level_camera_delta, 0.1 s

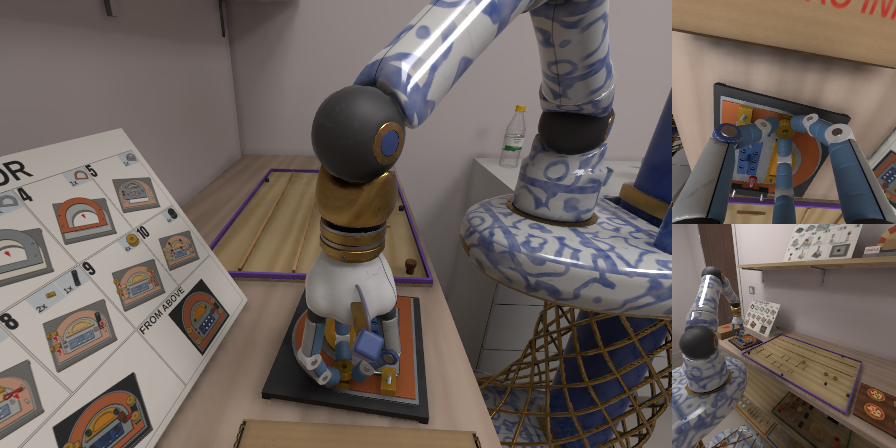R 14 304 283, -2 100 0, -91 -2 41, 16, tips 0 -15 146, 14 8 147, -13 8 146. Base. Camera 348, 0 42 91, 100 -1 0

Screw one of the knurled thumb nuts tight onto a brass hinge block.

R501498501499562500485t500510495i485493492m514491491 B500500500
